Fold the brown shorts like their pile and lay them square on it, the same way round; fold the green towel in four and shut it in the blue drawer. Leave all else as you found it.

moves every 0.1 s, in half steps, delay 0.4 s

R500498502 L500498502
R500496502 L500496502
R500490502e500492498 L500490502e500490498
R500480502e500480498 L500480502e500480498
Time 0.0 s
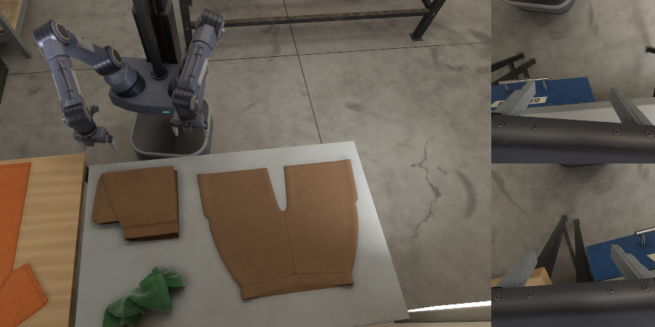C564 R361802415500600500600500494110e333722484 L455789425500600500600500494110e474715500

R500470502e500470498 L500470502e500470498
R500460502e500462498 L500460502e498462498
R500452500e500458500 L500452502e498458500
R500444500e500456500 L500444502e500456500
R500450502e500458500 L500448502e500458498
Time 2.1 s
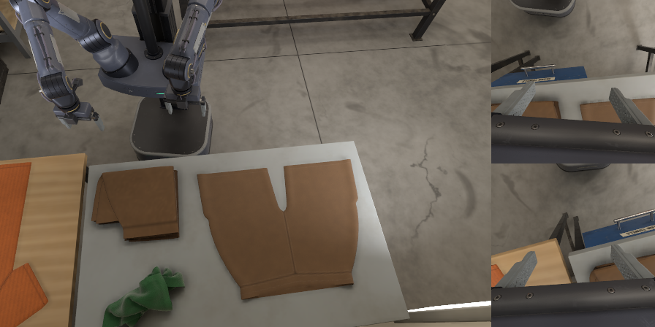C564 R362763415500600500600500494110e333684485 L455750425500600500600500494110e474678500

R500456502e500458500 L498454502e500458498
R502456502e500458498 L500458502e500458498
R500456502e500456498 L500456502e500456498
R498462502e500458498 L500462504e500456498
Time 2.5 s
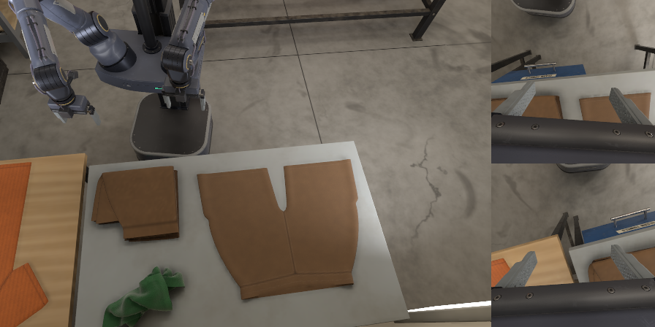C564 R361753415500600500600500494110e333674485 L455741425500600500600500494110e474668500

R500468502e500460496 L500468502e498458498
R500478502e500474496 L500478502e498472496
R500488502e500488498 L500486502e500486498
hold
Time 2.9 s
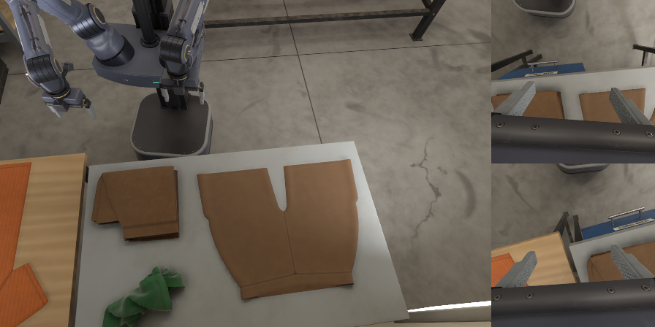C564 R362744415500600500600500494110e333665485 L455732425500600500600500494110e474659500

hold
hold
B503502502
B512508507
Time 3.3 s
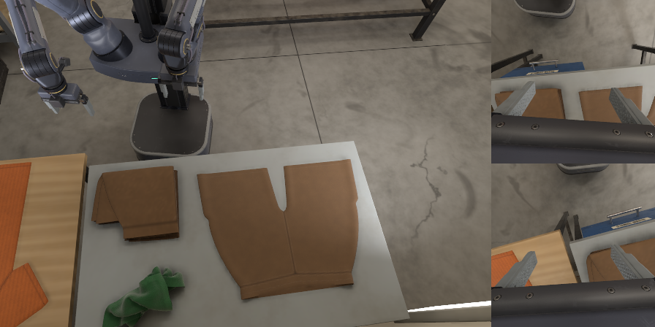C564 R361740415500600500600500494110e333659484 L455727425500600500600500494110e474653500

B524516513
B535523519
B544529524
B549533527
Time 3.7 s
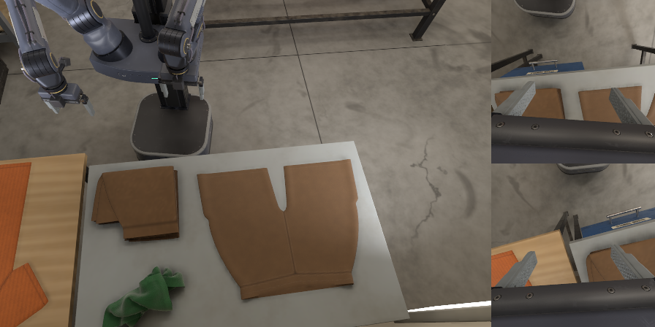C564 R362739414500600500600500494110e333659484 L456726425500600500600500494110e474653499

B552535529
B552535529
B547532526
B541527522
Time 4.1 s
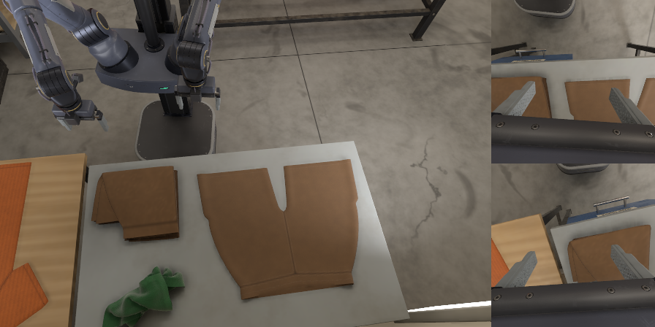C564 R379740396500600500600500500110e344659467 L472727412500600500600500500110e484653489

B532521518
B521514512
B510507506
hold
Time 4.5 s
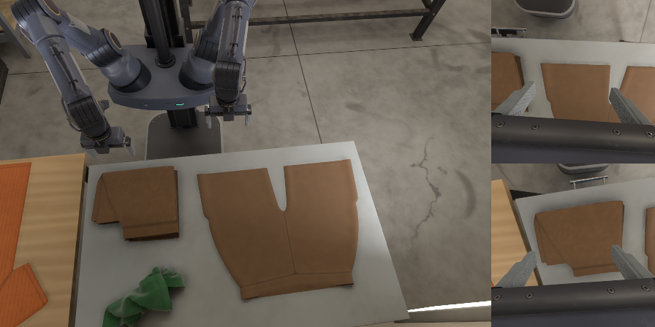C564 R405740372500600500600500508110e363659440 L496727396500600500600500508110e501653475

L495498503
hold
hold
hold
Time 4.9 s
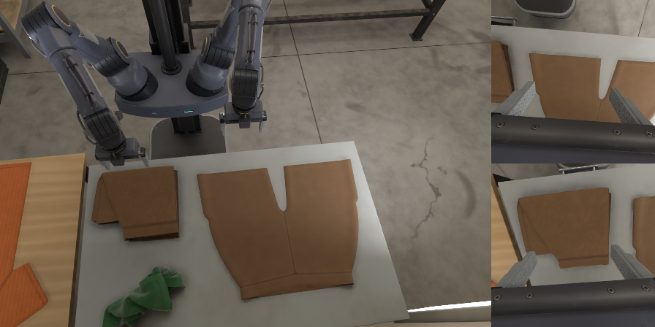C564 R414739365500600500599500511110e373659429 L505727391500600500599500511110e510653469

hold
hold
R514504508 L499500487496500499497
R532512518 L500502471492500500492
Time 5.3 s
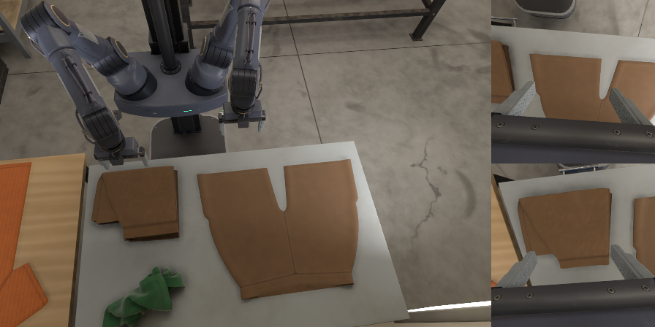C564 R414740365500600500599500511110e373659429 L504727391500600500599500511110e509653468

R552520528 L499504452486500498500
R565524533 L501506440482500497486
R575526536 L498504433480500498500
R572528537 L498504433480500498495
R572528539 L499504431480500498500
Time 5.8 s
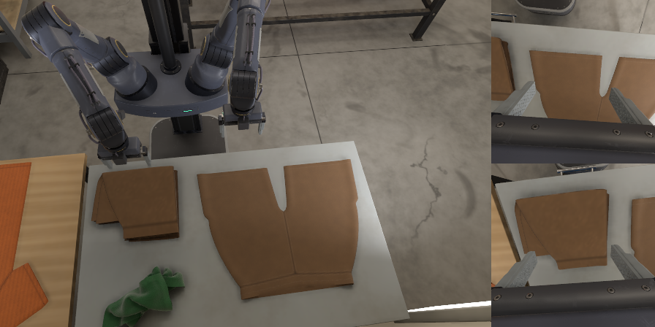C564 R417741367500600500599500511110e374659429 L504727388500600498599500511110e509653467

R571528541 L498504433480500496495
R571528541 L500504434478500496500
R569528541501498498495 L500504434478500498494
R569528543 L498504433480500498500
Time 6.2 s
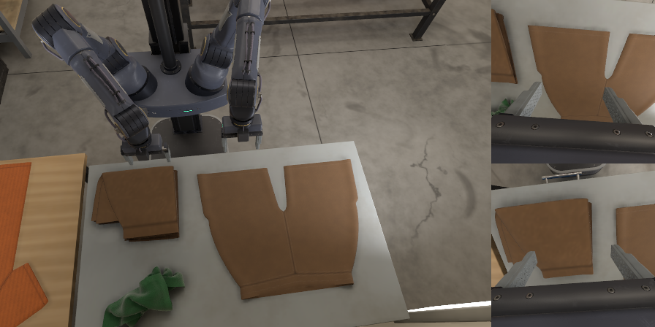C564 R431746373500600500599500511110e381660427 L504728375502599484599500512091e509654461

R566528540500500500485 L500504434480500498495
R565528542 L500502434480500498500
R568530545498500499490 L500502434480500496494
R566528544 L498502435480500496500
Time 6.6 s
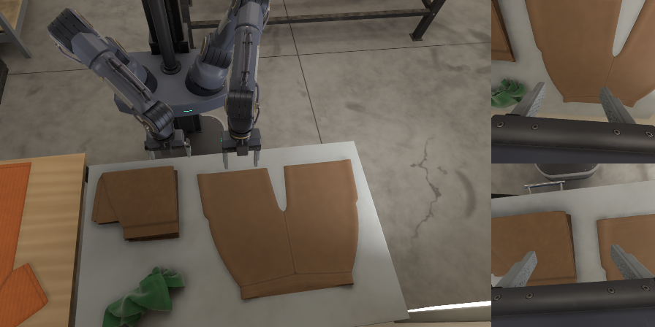C564 R447753382500600500599500512110e391661426 L504730360503595470599500511080e508657454

R566530546501500498490 L496502432480500498495
R564530545 L498502433480498498500
R563530547500500500490 L500502435480500496494
R563528547 L497500437480500496500
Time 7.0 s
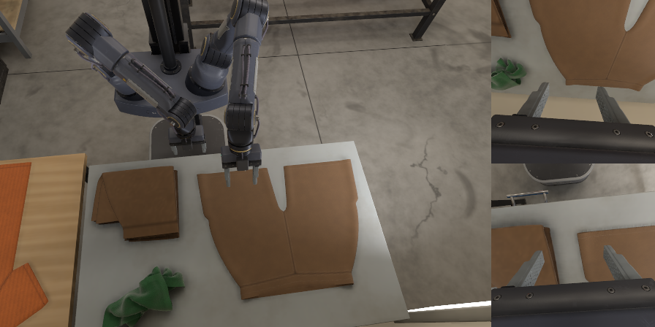C564 R461759390499600500599501512085e401664425 L505731345505590457599500511069e507659447

R563530549500500500490 L498502435480500498495
R563530549 L498502433480500498500
R560528546501500498495 L499502437480500496497
R549524541 L498500449482500497500
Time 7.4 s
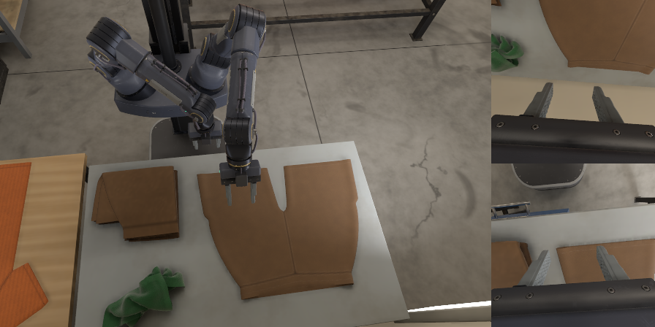C564 R475766400500600500599500512064e413668426 L505732331507583445599500512058e505663439

R533516530 L496498463488500499500
R516508517 L497496480
R505502505
L497498503498500499500
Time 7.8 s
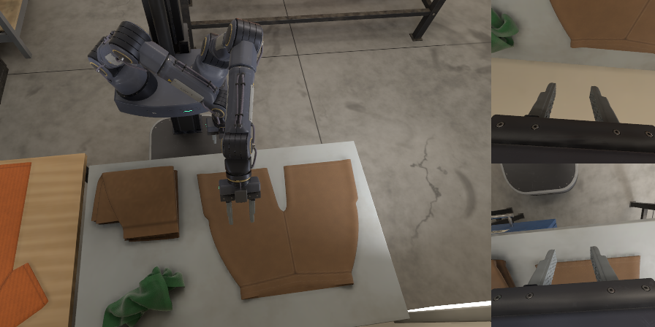C564 R489773410499600500599501512049e425673429 L505733316508575434599500512050e503668431

L497498503
hold
R498498501
hold
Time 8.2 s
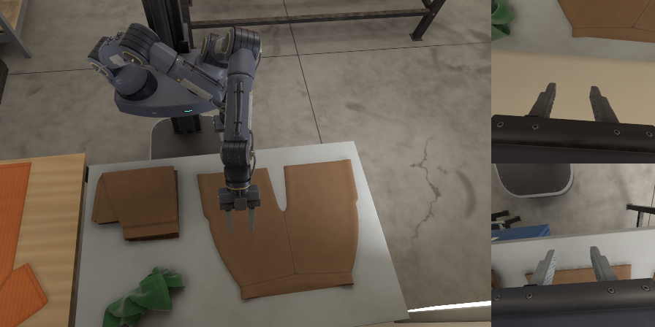C564 R494775413500600500599500511049e430675431 L505733311508571430599500512050e502671428

R497496503 L497496503
R495496503 L496496505
hold
hold
hold
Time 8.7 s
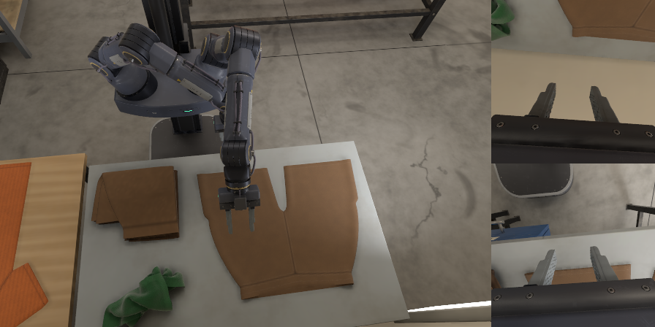C564 R494775413500600501599500512049e429675431 L505733311508571430599500512050e502671428

B500502500
B502508500
B504516500
B506525500
B508534500
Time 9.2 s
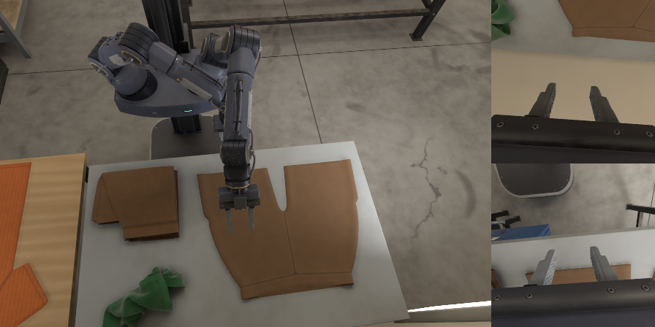C564 R494775414500600500599500512049e429675431 L505733311508571430599500512050e502670429

B510541500
B512549500
R501500502 B513554501
L499498502 B514560501
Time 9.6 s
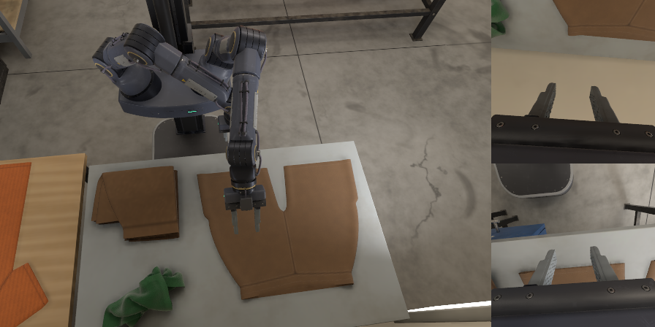C564 R500775413500600501599500512049e435675430 L510733311509571430599500512050e508670428

B515563500
B516568500
B516569500
B517571500
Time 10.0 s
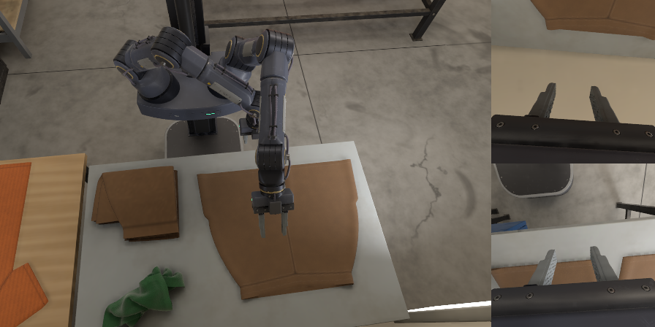C564 R520775410500600501599500512049e456675428 L531733308509571430599500512050e529670425

B517571500
B517569501
B515565501
B515562500
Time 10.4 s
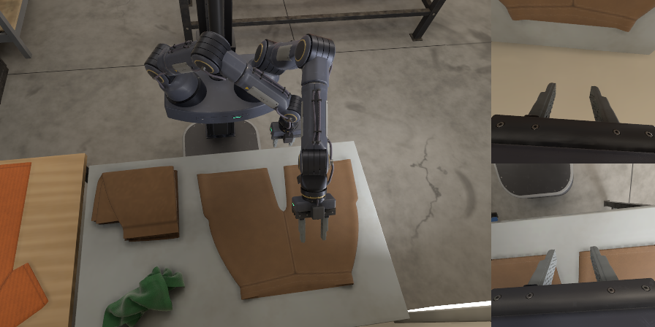C564 R549775407500600501599500512049e484675424 L560733305508571430599500512050e557670422

B513556500
B513553500
B511545500
B509538500
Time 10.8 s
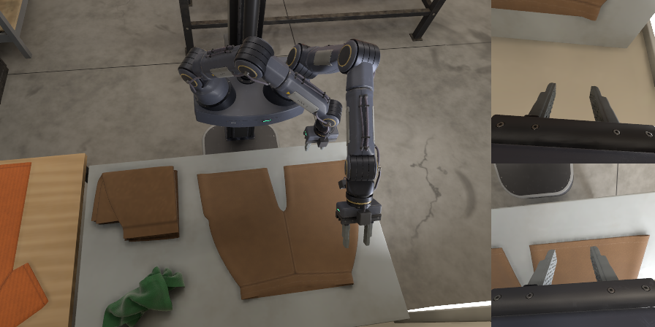C564 R579775404500600501599500512049e514675421 L590733301508571430599500512050e587670419

B507530500
B505522500
B503513500
hold
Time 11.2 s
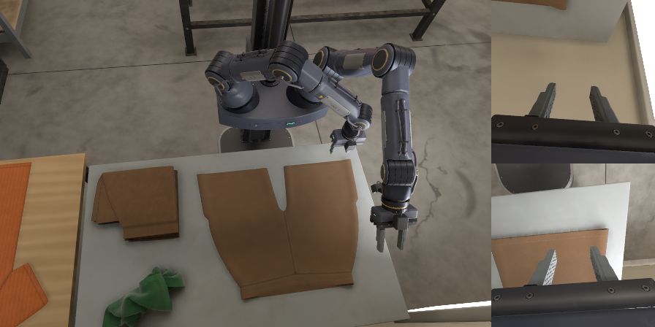C564 R602775401500600500599500512049e537675418 L613733299508571430599500512050e610670416

hold
hold
hold
hold
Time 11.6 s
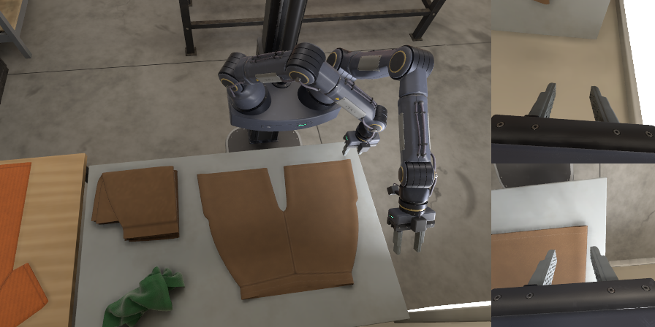C564 R612775400500600501599500512049e547675417 L623733298508571430599500512050e620670415

hold
hold
R502510501
R506524500
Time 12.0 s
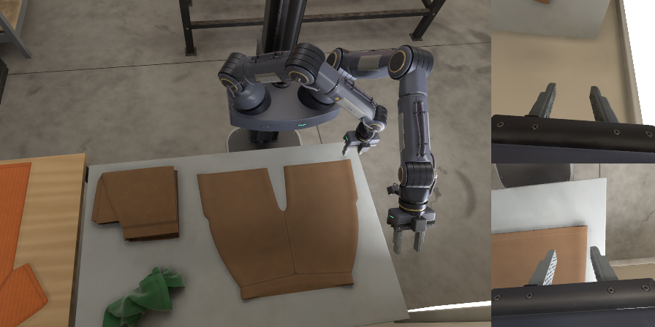C564 R612775400500600500599500512049e547675417 L623733298509571430599500512050e620670415

R509540498
R509550496
R507556498
R504558499498500499500
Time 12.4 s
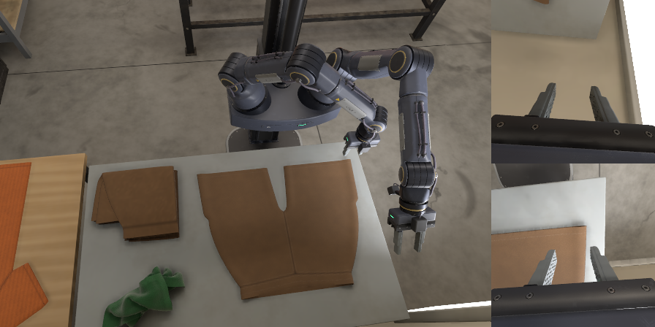C564 R612776400500600501599500512049e548675417 L623733298509571430599500512050e620670415

R502556501
R499554502
R498544501
R498530499
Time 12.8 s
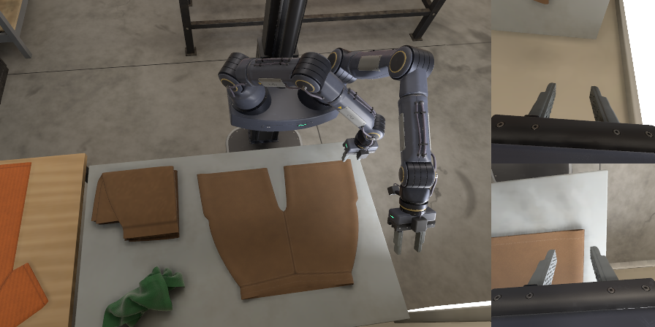C564 R615788399500600501599500512049e553681415 L623733298509571430599500512050e620670415

R499516502
hold
R498500501
hold
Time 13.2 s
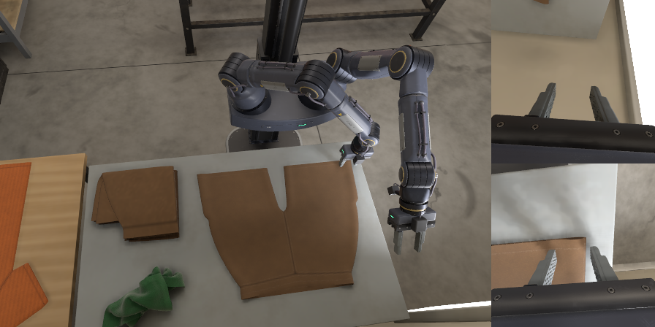C564 R615798399500600500599500512049e557687414 L623733298509571430599500512050e620670415

hold
R498504501
R498508501
R498508501
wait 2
R496508501501500498495
R496508501501500498490
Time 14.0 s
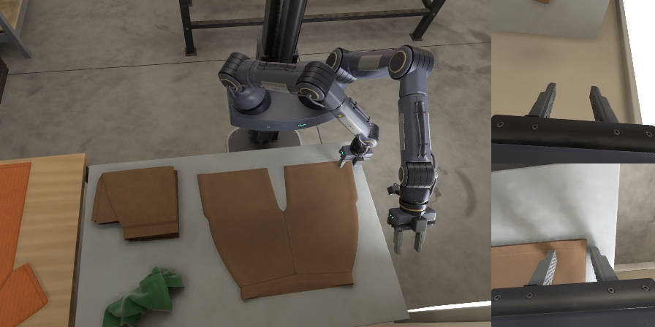C564 R615800399500600500599500512049e558689414 L623733298509571430599500512050e620670415

hold
R494508500501500498485
R495508503
R495508503501500498494
hold
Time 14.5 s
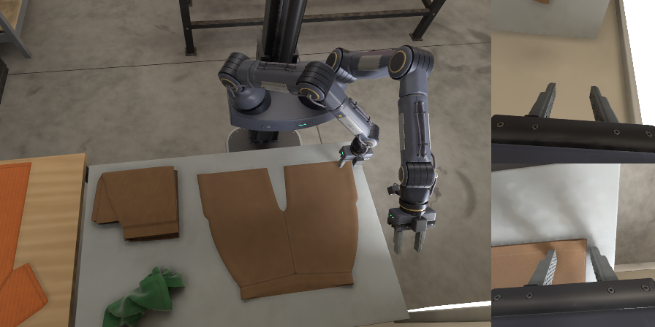C564 R615800399499600500599501512049e558689414 L623733298509571430599500512050e620670415

R495508503
hold
hold
R495508503501500498494
